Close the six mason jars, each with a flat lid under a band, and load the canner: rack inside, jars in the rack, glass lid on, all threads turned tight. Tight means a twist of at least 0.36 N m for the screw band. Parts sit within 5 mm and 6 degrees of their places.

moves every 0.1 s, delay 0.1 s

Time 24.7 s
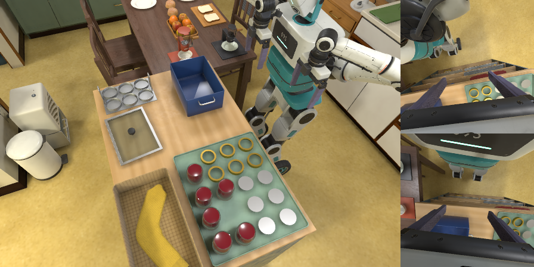C555 R566699497500600500530500405128e541645567 L609698437500600500530500405128e675646406

hold
R500497500 L500497500
R500492500e500492500 L500492500e500492500
R500487500e500486500 L500488500e500486499
R500489500e499487500 L500489500e500487499
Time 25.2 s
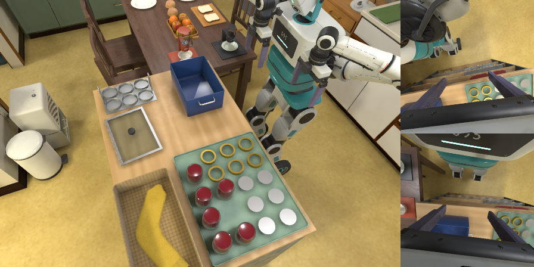C555 R566696497500600500530500405128e541643567 L608696437500600500530500405128e675644406

R500495500 L500495500
R500499500
hold
L500499500
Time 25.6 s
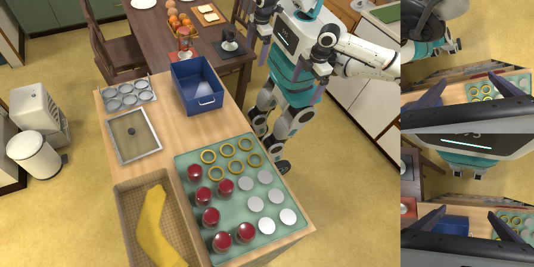C555 R566694497500600500530500405128e541640567 L608694437500600500530500405128e675641406

hold
hold
B500500497
B500500491
B500500484
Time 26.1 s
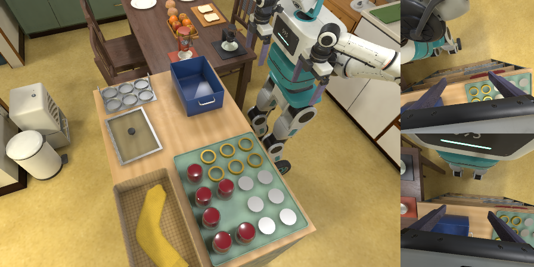C555 R566694497500600500530500404128e541640567 L608694437500600500530500405128e675641406

B500500478
B500500472
B500500465
B500500459
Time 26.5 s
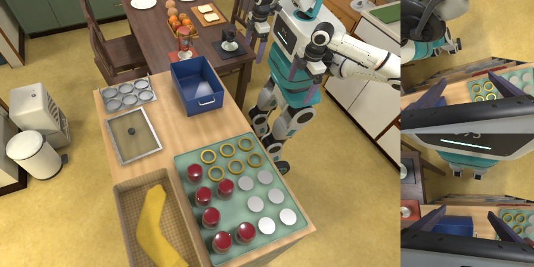C555 R564694501500600500525500403128e544640573 L604694439500600500525500403128e667641403

R500500501 L499500501 B500500454
B500500449
B500500444
B500500439
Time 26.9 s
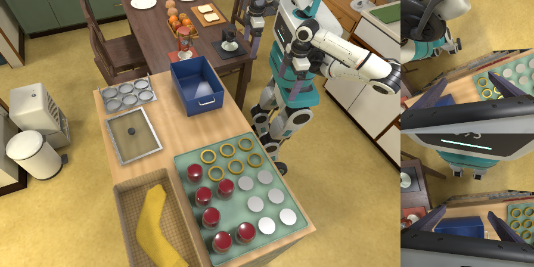C555 R562694513500600500510500400128e552640586 L591694445500600500510500400128e650641401

B500500435
B500500431
B500500427
B500500424
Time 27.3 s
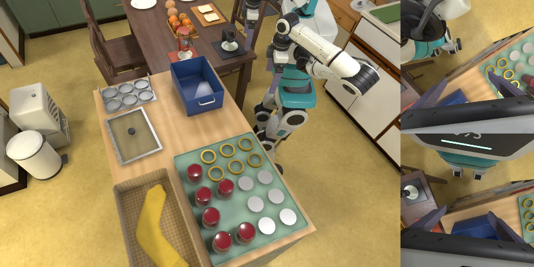C555 R560694528500600500490500401128e565640602 L576694456500600500490500401128e625641400

R500500501 B500500422
B500500420
B500500418
B500500417
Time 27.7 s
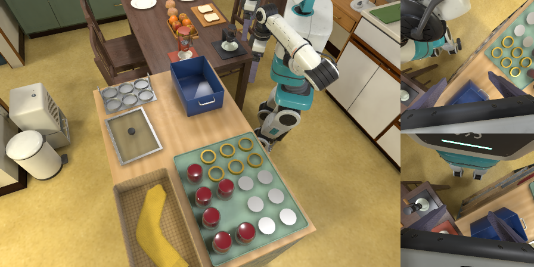C555 R563694546500600500466500406128e585640617 L561694472500600500467500406128e595641407

B500500416
B500500416
B500500417
B500500418
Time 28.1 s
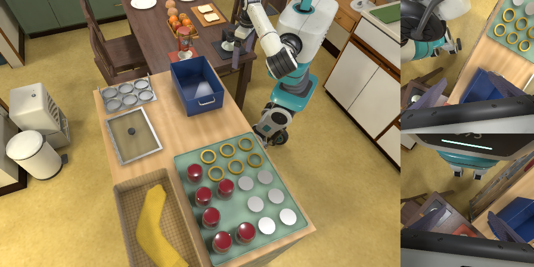C555 R571694564500600500443500418128e610640627 L549694493500600500444500417128e566641422

B500500419
B500500421
B500500424
B500500427
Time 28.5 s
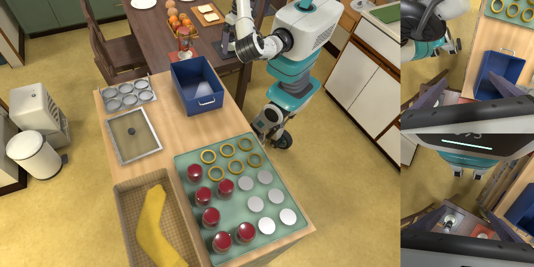C555 R582694579500600500425500434128e636640630 L544694516500600500425500434128e542641442

B500500430
B500500433
B500500437
B500500442
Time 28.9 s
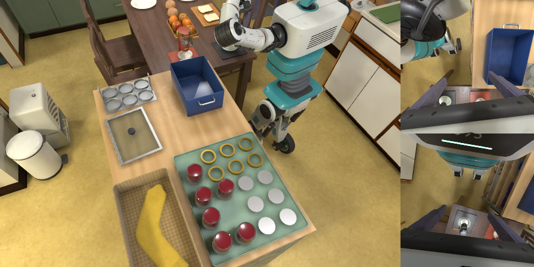C555 R595694590500600500412500452128e658640628 L544694536500600500412500452128e526641465

B500500448
R499500500 B500500453
B500500458
B500500464
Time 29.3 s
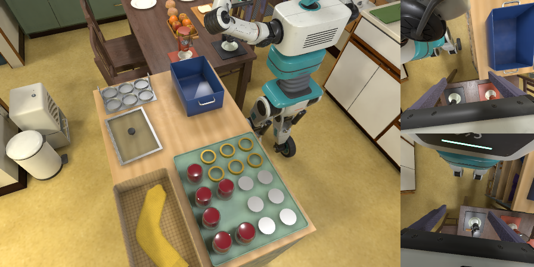C555 R605694595500600500406500465128e675640623 L547694550500600500406500465128e518641484

R500500499 B500500470
B500500476
B500500482
R499500500 L499500499 B500500489
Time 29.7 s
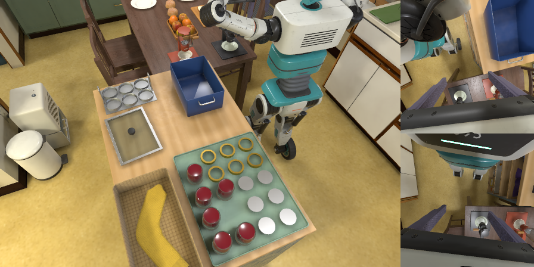C555 R613694598500600500403500476128e684640619 L550694560500600500403500476128e514641495

hold
hold
hold
hold
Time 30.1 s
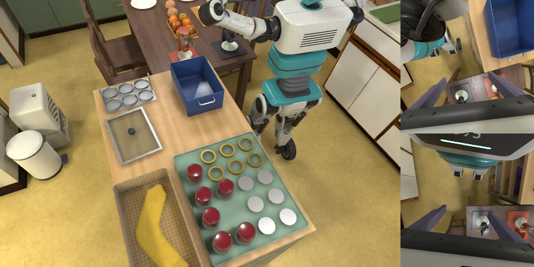C555 R614694599500600500402500478128e685640618 L550694561500600500402500478128e514641497

hold
B495500500
B487500499
B476500498
B466500497
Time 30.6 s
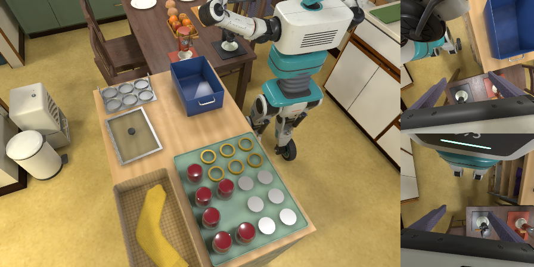C555 R614694597500600500402500478128e686640615 L551694560500600500402500478128e514641495

B457500497
B450500496
B444500496
B439500496
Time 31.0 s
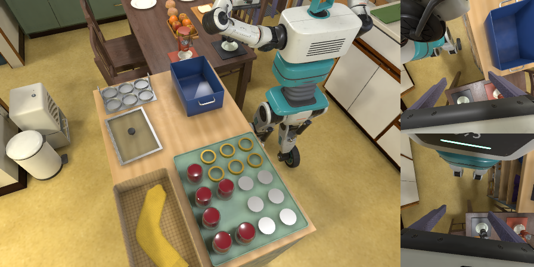C555 R619694579500600500402500479128e691640597 L555694543500600500402500479128e518641479

B435501495
B433501495
B433500495
B435500495
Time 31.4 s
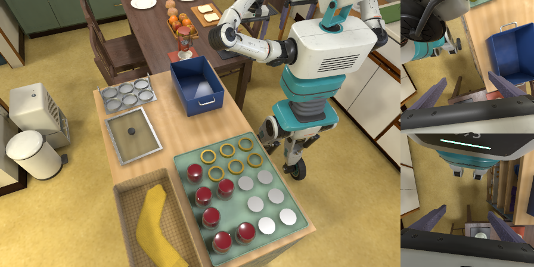C555 R626694552500600500402500480128e698640569 L561694516500600500402500480128e523641453

B438500495
B443500496
B449500497
B456500497
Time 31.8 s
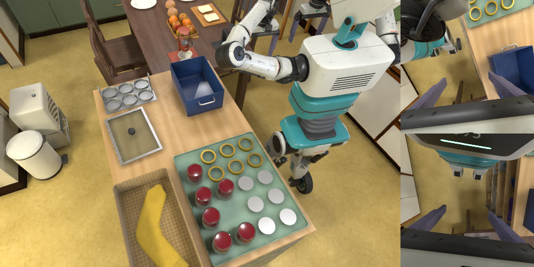C555 R632694528500600500402500482128e704640541 L567694493500600500402500482128e528641428

B464500497
B474500498
B484500499
hold
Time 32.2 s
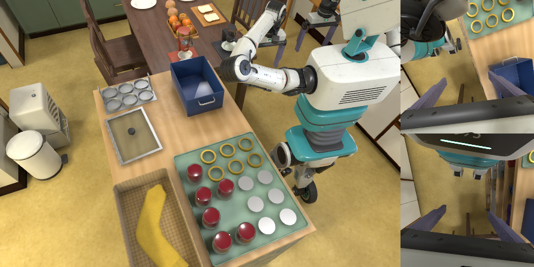C555 R636694509500600500402500483128e708640525 L571694474500600500402500483128e531641412

B499500504
B500500511
B500500519
B500500527
